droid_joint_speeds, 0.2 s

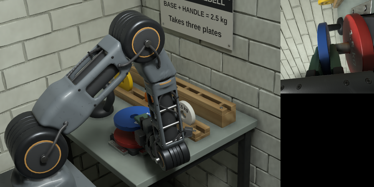R joints 9 48 126 93 89 95, 420 134 77, 20 98 -1, 1 -1 -100, 14. Torso joints 458. Base. Camera -206 -832 759, 48 75 -46, 81 -58 -8

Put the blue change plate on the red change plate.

[0.00, 0.07, -0.02, 0.00, 0.00, -0.05, 1.00, 0.000, 0.000, 0.000, 0.00]
